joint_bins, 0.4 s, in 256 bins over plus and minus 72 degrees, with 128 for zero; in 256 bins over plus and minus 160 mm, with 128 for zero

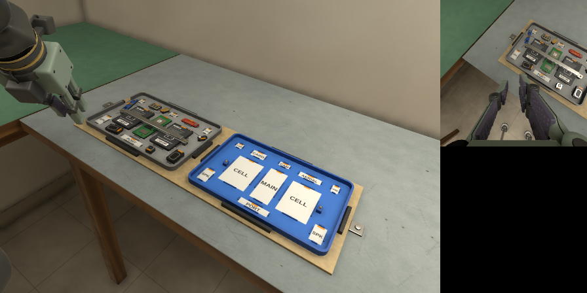R joints -105 107 66 144 88 75 -62, 574 153 103, 48 15 -86, 27 -96 -1, 21. Torso joints 587. Camera 219 -205 381, 77 16 -62, 26 -96 7

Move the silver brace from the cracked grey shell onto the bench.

127 129 138 127 143 127 114 45 128
